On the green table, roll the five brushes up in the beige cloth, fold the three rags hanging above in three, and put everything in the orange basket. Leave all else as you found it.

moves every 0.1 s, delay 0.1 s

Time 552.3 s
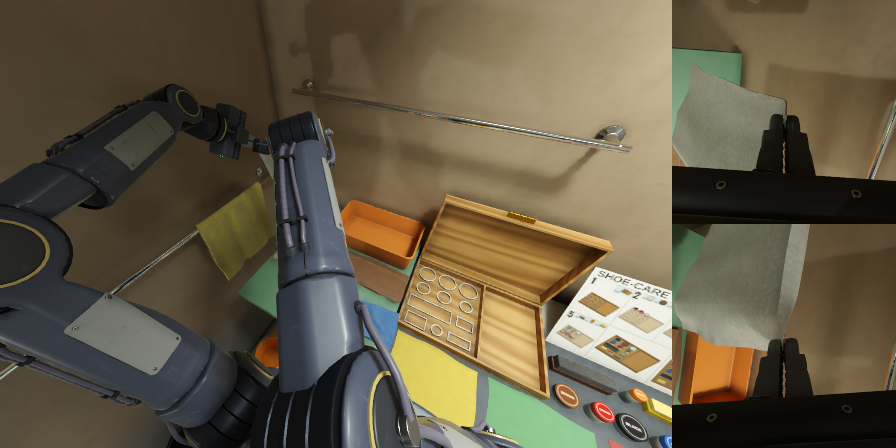C545 R489575374506561579504421561002e500555252 L444574400532562572525421557002e419545280 E515545

hold
hold
hold
hold
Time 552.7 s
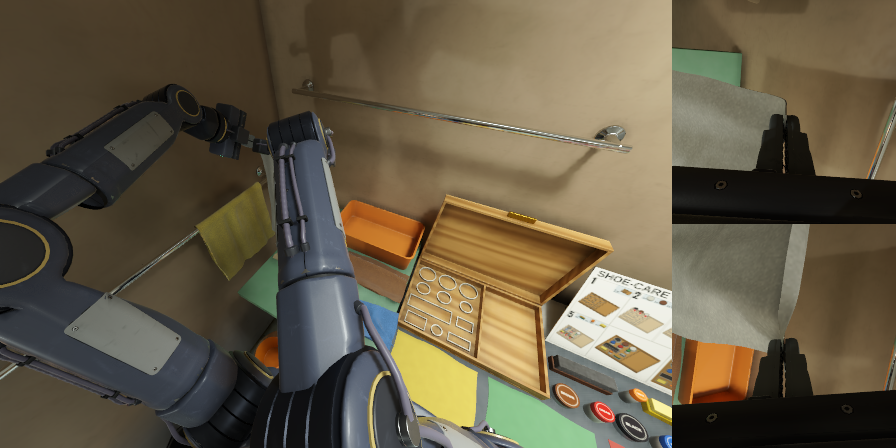C545 R489575374506561579504421561002e500555252 L444574400532562572525421557002e419545280 E515545

hold
hold
hold
hold
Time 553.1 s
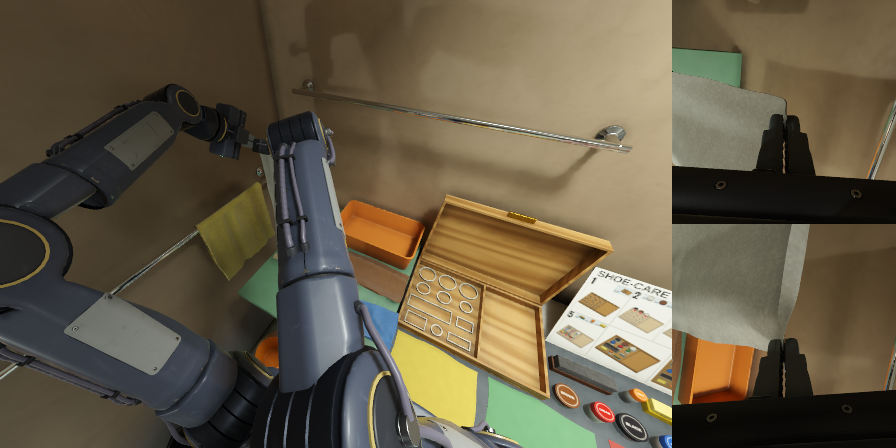C545 R489575374506561579504421561002e500555252 L444574400532562572525421557002e419545280 E515545

hold
hold
hold
hold
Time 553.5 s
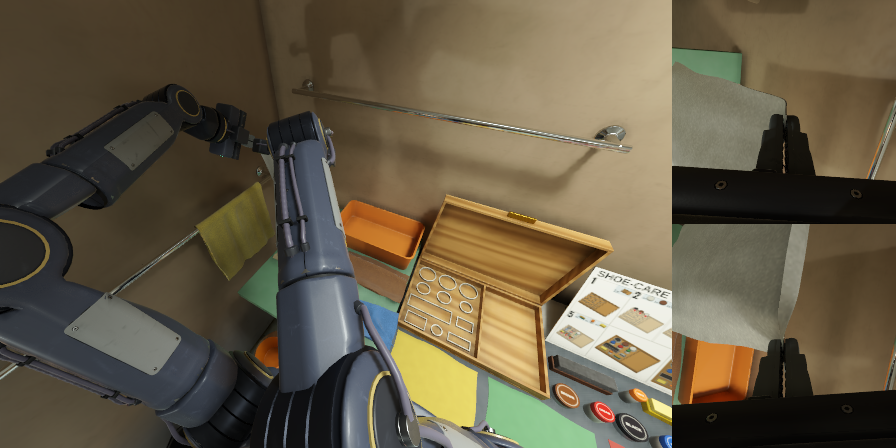C545 R489575374506561579504421561002e500555252 L444574400532562572525421557002e419545280 E515545

hold
hold
hold
hold
